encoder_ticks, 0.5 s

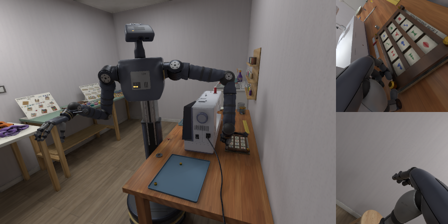R joints -19 18 28 132 24 -50 4, 449 -410 304, 52 -11 -85, 83 -17 53, 96, tips 15 -12 123, 21 106 124, 4 106 125, -13 107 122, -28 104 102. L joints 40 79 -109 85 -97 60 -10, 130 556 29, -5 -13 -99, 94 -33 0, 12, tips 18 -28 106, 18 -65 107, 6 -44 64, -10 -42 57, -22 -41 52. Torso joints 819. Base. Camera 1161 228 644, -95 -6 -30, -4 100 -7
1827,2249,2367,3550,2316,1478,2091,96,15,-12,123,21,106,124,4,106,125,-13,107,122,-28,104,102,2507,2943,809,3020,950,2731,1939,12,18,-28,106,18,-65,107,6,-44,64,-10,-42,57,-22,-41,52,819,0,0,2048

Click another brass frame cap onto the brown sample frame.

1826,2249,2367,3550,2317,1479,2090,96,15,-12,123,21,106,124,4,106,125,-13,107,122,-28,104,102,2516,2964,815,3047,941,2745,1944,16,17,-24,106,18,-68,108,6,-43,74,-10,-41,64,-22,-40,58,819,0,0,2048
